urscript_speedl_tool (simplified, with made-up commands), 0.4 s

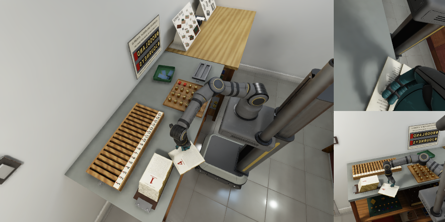R 46 858 363, -41 91 -7, 90 42 16, 22, tips 13 22 104, 18 57 105, 3 57 105. Base. Camera 887, -3 81 59, 100 4 0

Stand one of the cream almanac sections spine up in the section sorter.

speedl(in_tool([-0.131, 0.054, -0.088, 0.76, 0.36, 0.39]), a=5)
rq_move(185)
set_thumb([0.000, 0.000, 0.000])
set_index([0.000, 0.000, 0.000])
set_middle([0.000, 0.000, 0.000])
set_base([0.000, 0.000, 0.000])
